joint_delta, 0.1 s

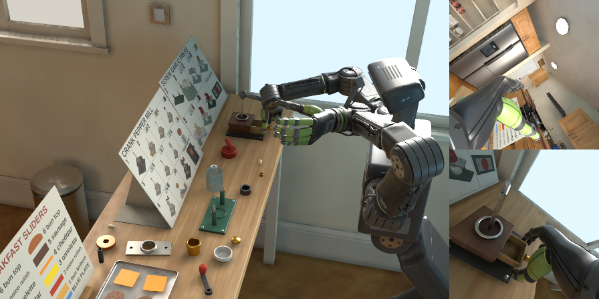R joints 84 67 -91 95 53 -99 118, 479 -488 31, 6 0 -100, 1 -100 0, 67, tips 15 6 124, 23 88 125, 6 88 125, -10 40 65, -22 39 59. L joints 9 147 53 139 -109 109 16, 321 251 536, 98 12 17, 13 -99 -9, 96, tips 15 12 123, 21 -106 124, 4 -106 125, -13 -107 122, -28 -104 102. Torso joints 394. Base. Camera 147 1515 1291, 20 -80 -56, -97 -24 1

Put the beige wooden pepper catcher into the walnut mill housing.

R492548506573501485521500t500500500i500501500m500501500r500500501l500500500 B500500500
